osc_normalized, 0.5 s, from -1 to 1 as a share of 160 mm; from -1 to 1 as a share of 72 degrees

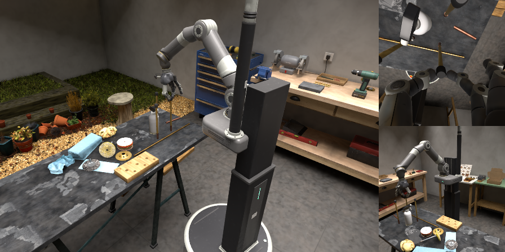R 636 14 274, -11 -9 -99, 38 -92 4, 23, tips 0 -25 175, 30 95 176, 0 20 177, -30 94 176. Base. Camera -718 991 1024, 66 -56 -51, -64 -77 3

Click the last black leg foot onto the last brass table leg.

[0.000, 0.000, 0.043, 0.000, 0.000, 0.000, 0.61, 0.000, -0.010, 0.007, 0.000, 0.144, -0.088, 0.000, 0.018, 0.003, 0.000, 0.140, -0.083, 0.000, 0.000, 0.000]
